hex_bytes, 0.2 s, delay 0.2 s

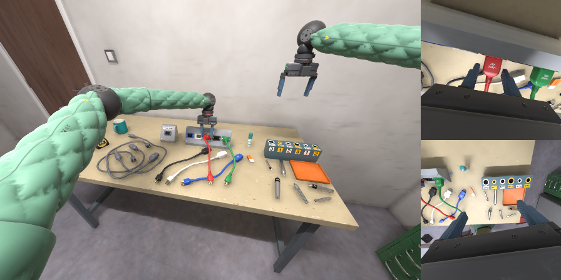R 370 170 642, 0 100 0, 100 0 -1, 110. L -24 452 745, -5 97 -25, 98 0 -19, 48. Camera 542, 0 55 84, 100 0 0

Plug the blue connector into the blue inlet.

80080080080080080000076C8526957E989B87C909
